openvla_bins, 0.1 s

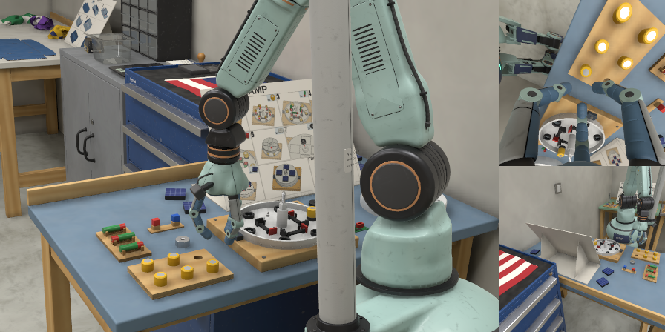R -53 128 1310, -3 94 34, -53 -31 79, 36, tips 0 -26 146, 22 13 146, -22 13 147. Base. Camera 655, 4 -94 -34

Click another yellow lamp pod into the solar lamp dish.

125 134 128 128 128 128 65 128 128 128 128 128 128 128 128 128 128 128 128
